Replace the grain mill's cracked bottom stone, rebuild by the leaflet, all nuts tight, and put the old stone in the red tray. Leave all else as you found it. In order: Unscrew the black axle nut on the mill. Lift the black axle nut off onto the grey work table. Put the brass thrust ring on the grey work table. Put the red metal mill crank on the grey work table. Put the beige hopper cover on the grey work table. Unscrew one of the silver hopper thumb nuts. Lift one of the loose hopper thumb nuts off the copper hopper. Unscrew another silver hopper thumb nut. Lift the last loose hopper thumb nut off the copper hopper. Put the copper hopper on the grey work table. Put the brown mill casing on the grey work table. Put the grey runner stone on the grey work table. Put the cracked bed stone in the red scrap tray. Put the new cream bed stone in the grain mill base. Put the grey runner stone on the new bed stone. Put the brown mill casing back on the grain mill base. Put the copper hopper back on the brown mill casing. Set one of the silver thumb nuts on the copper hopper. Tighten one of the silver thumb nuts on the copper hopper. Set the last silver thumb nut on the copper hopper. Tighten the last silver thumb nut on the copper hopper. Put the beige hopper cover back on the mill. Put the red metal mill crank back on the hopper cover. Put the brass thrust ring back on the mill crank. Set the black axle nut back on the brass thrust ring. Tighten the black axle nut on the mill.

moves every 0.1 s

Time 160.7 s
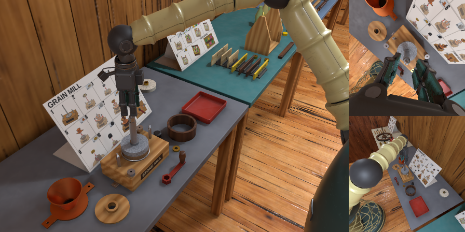C539 R464654450500600500507500600040e577572484

hold
hold
R501514500
R501528500
R500533500
R500530500e492510504
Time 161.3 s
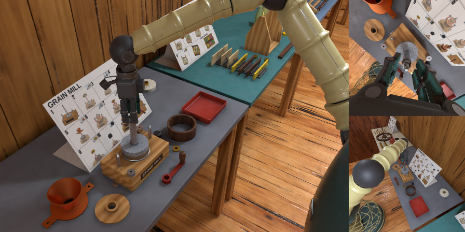C539 R464664450500600500507500600040e575574485

R501525499e493509505
R501519500e495506503
R500511500e497503501
Re499502500
hold
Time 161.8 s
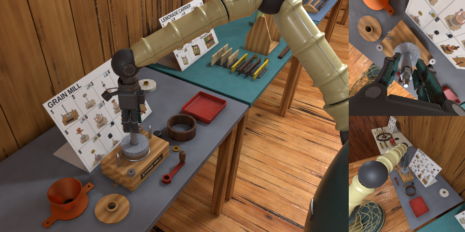C539 R465673450500600500507500600040e573577486

hold
R500499500500500500460
hold
R500500499
hold
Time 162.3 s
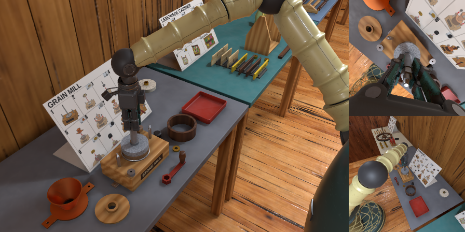C539 R465672450500600500507500600021e573577486

hold
hold
R500485500
R500470500
R500460500e510489497
R500456500e509489497
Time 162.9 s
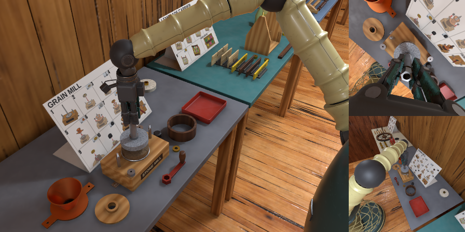C539 R465663450500600499507500600021e576574485

R500458500e509489496
R500460500e508490495
R500460500e507491494
R500460500e507491494
R500461500e506492494
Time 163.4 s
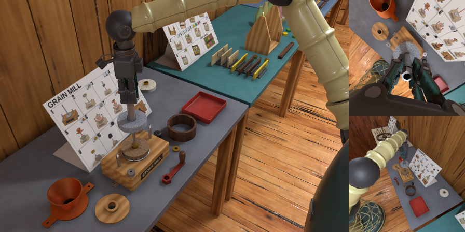C539 R465642450500600499507501600021e580569482

R500461499e505492492
R499462494e502492490
R497467488
R492481476
R487496463
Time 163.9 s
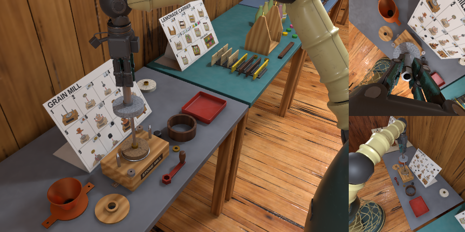C539 R463626445500600500507500600021e579565476

R484509455e479501476
R484517454e477504477
R486523456e477506477
R487525457e478507477
R487527458e477508476
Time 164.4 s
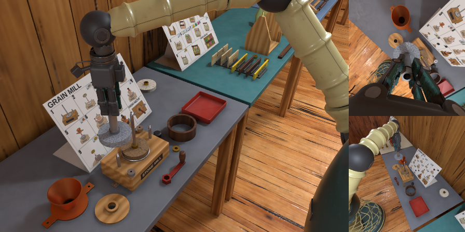C539 R455636421500600500507500600021e567567463

R486528459e477509476
R487530460e477511476
R487531461e477513476
R487532461e477514476
R488532462e477515475
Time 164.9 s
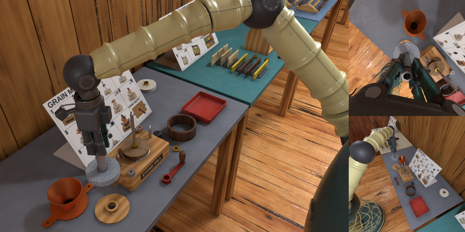C539 R447654399500600500507500600021e554574450

R488533463e478516475
R488534464e478518475
R489536465e478519475
R489537466e478521475
R490539468e479523476
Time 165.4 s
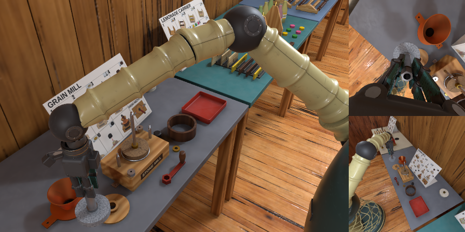C539 R441674380500600500507500600021e542584436

R490539471e480524478
R493538478e483522483
R496535486e487518489
R498525494e491513495
R500514499
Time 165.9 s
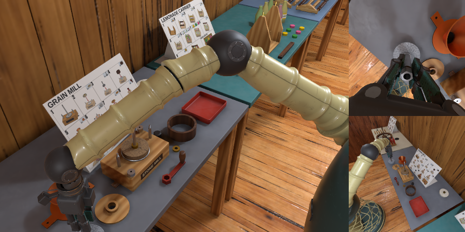C539 R437694369500600500507500600021e534595428

R501505501
hold
hold
R500500500500501500519
hold
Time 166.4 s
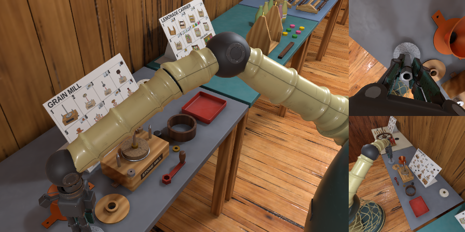C539 R437696369500600500507500600024e534596427

hold
hold
hold
hold
Re498504506
Re495510514
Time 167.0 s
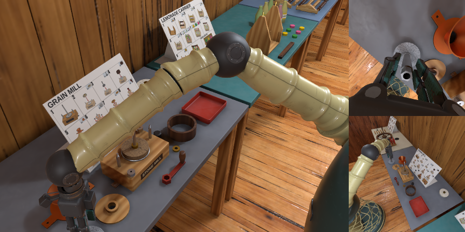C539 R437696369500600500508500600040e533596428

R500501501e494515520
Re493518521
Re493519521
R500491500500500500540e497511515
R500475501500500500540e503497507
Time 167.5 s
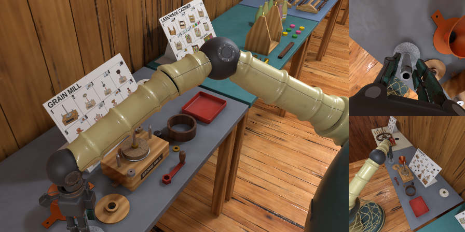C539 R437695369500600500508500600045e530604438

R501464501500500501540e507486502
R503462502501500502540e510481502
R508470512501502504527
R516481527502504508500
R524488539503505512500
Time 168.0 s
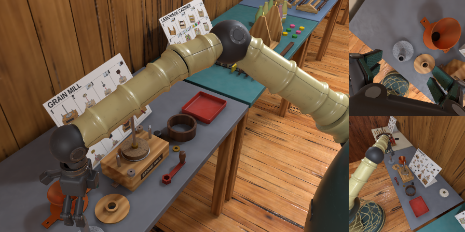C539 R440679375492600502511499599112e539592444

R528492543503505514500e540459535
R528496545504505514500e541462532
R527499546504505514500e542464524
R527500546504506514500e542465517
R527501546504506514500e542467511
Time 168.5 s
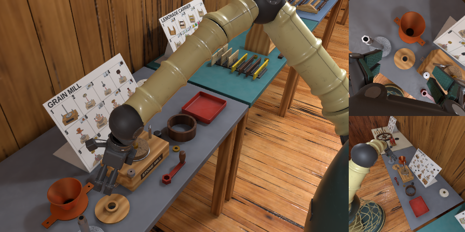C539 R455677400466593511521497598112e561571459

R526502546504506514500e540468503
R525504547504506514500e537471499
R524506547504506514500e532477500
R523508548505506514500e527482498
R520510549505506514500e520488502
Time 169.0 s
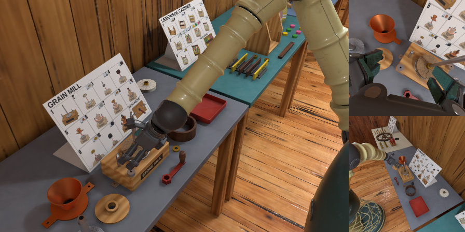C539 R468680427444580522533498595112e580557461

R517513549504506514500e512500517
R510517543504505513500
R500519533503505511500
R495515519502504507500
R496507507
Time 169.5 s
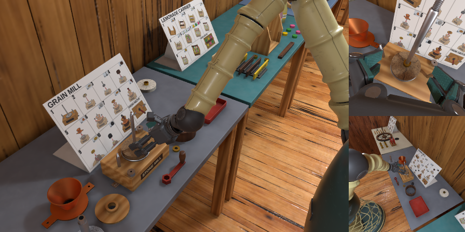C539 R472688447431565530541501591112e581562473

R499500501501500501500
R500499500501500501500
hold
hold
R500499499
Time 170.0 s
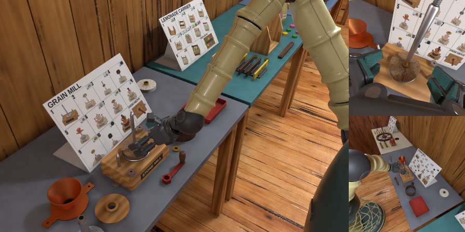C539 R472689447430564531541500591112e580563474

hold
hold
hold
R492508504
R485517508
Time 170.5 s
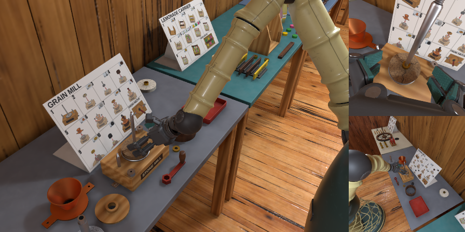C539 R470691448430564531541500591112e579564474

R482522510
R483519509
R487514506
R491510504
R495506502
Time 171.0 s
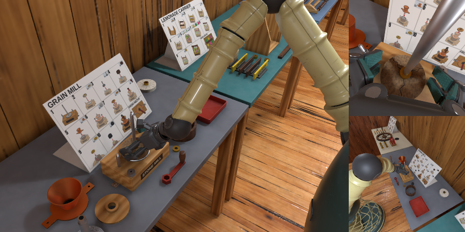C539 R462699452430564531541500591112e570572477

hold
hold
hold
R500500499500500500460
R500500499500500500460
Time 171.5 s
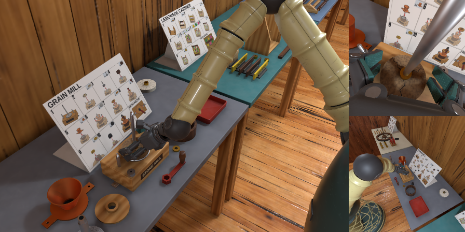C539 R462700452430564531541500591106e570573477

R500499500500500500460
R500499500500500500460
R500499500500500500490
R500499500500500500490
R500499500500500500490
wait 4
R500484500e509487492
R500469500
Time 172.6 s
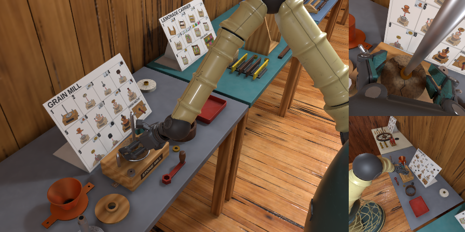C539 R462698452430564531541500591097e571571476

R501459500
R500460500
R500460500
R500459500
R500459500
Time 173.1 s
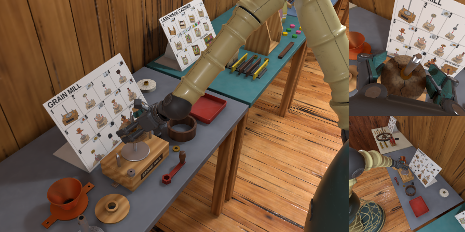C539 R462676452430564531541500591097e584559470

R500461500
R500461500
R500461501
R501462502
R505467506
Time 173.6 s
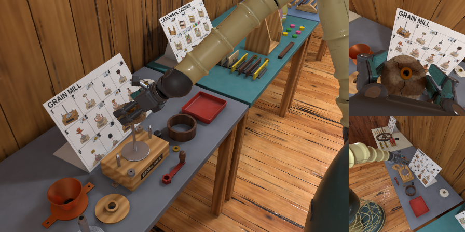C539 R462656452430564531541500591097e596549463

R514478517500501500500
R523490527500502500500
R530503535500502500500
R533510539500502500500
R534515539500503500500
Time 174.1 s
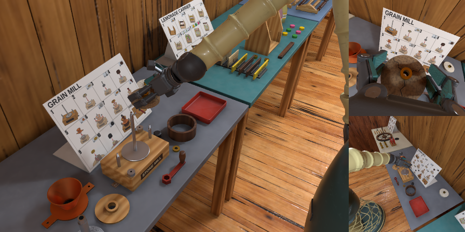C539 R475653467431564533543500590097e611548472

R534517539
R533519538500502499500
R533520538500503499500
R532521538500503500500
R532522537500503500500
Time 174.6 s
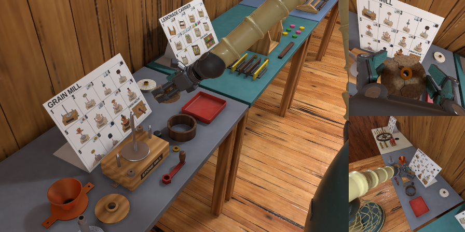C539 R493663489432564536547501588097e625554490

R532523536
R532523536501502500500
R531524536501503500500
R531525536500503499500e526522527
R530526535500503499500e526523525
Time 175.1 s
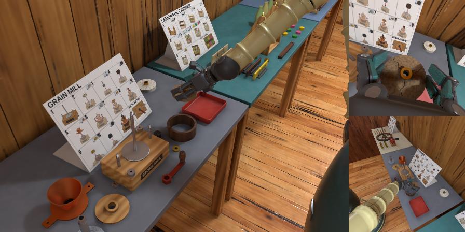C539 R510677510434564539551500586097e641567509

R530526534e527526525
R530528533500502500500e527528524
R529530533500503500500e527530524
R528533531500503500500e523530522
R526534529500503500500e515522516
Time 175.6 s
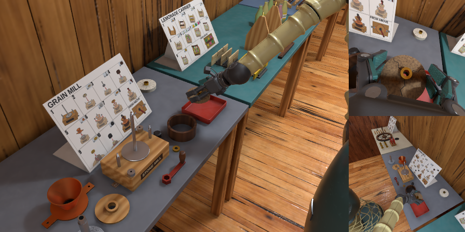C539 R526694528435564541554501584097e656584523

R520532522e507521513
R513528513500502499500
R506516505
R502504501
hold
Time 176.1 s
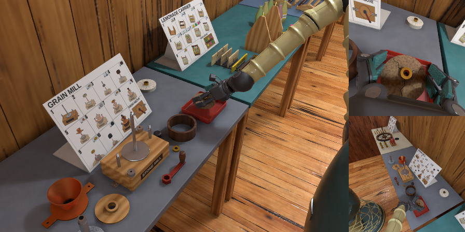C539 R532706536437564543556501583097e659592529

hold
hold
hold
hold
hold
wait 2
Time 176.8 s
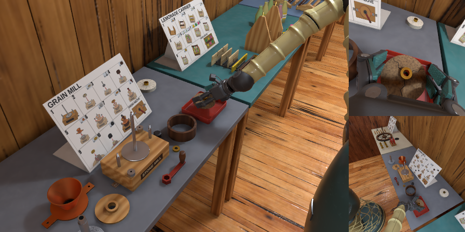C539 R532706536437564543556500583097e659592528

R494504492
R489511486500499500500
R491520489
R497523496e492523513
R501519499e495520510
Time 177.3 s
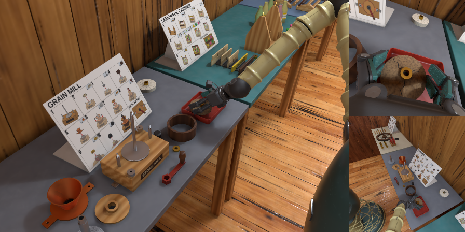C539 R528712532435564541556503583097e655600534

R502520500e490513507
R502519500
hold
hold
hold
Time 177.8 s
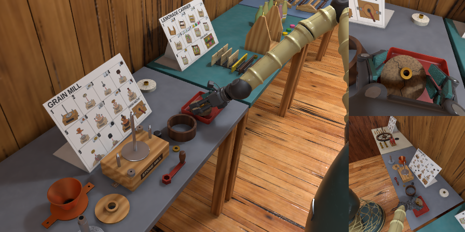C539 R528713532433563539556508582097e658605536

R501517500507499494514
hold
hold
hold
hold
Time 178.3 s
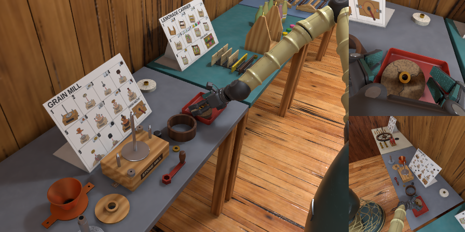C539 R527714531434563540556506583111e656605536

R505513501
R505513501505500495500
hold
hold
R503498501
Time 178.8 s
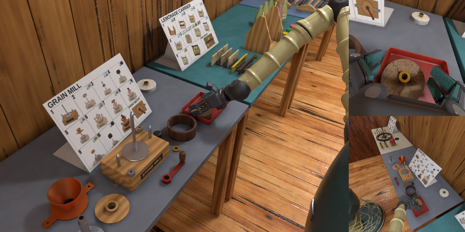C539 R528714531435564541557506582111e656604536

R502482501e492468483
R498471502e493461479
R493468504504498498500e493464479
R482477513e485475486
R471487523e474485492
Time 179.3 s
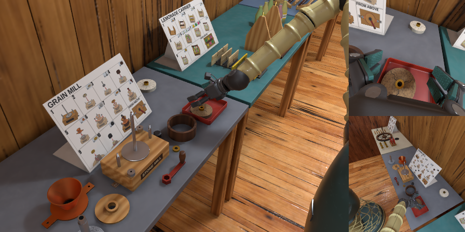C539 R524702534436564542556500583112e652589527

R463495529e468493496
R461497531e465497498
R461498530e463499498
R461499530e464502499
R461502531e464505499
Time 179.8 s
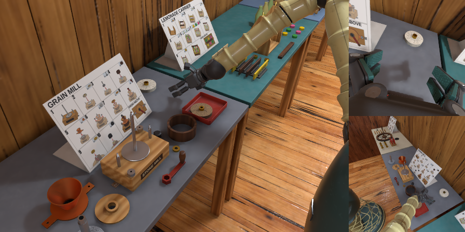C539 R503700551437565542555500583112e632587525

R462503532500499501500e463506498
R462504531
R461504531
R461506531
R463509530e457513493
